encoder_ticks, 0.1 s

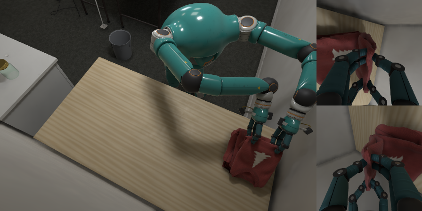R joints 134 25 -83 75 58 -96 -72, 657 39 184, 70 -28 -66, -55 39 -74, 5, tips 0 -12 144, 12 10 145, -12 10 145. L joints 115 66 -68 88 -96 51 17, 719 115 189, 61 -43 -66, 54 -39 75, 4, tips 0 11 145, 12 -9 146, -12 -11 146. Torso joints 340. Base. Camera 772 -418 950, -43 11 -90, 23 97 1
3574,2335,1104,2903,2702,952,1223,5,0,-12,144,12,10,145,-12,10,145,3354,2802,1273,3048,954,2623,2239,4,0,11,145,12,-9,146,-12,-11,146,340,0,0,2048

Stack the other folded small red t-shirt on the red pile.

3568,2321,1104,2915,2703,941,1245,0,0,-4,141,12,5,143,-12,6,144,3338,2828,1273,3087,946,2617,2252,0,0,3,141,12,-3,143,-12,-5,143,340,0,0,2048
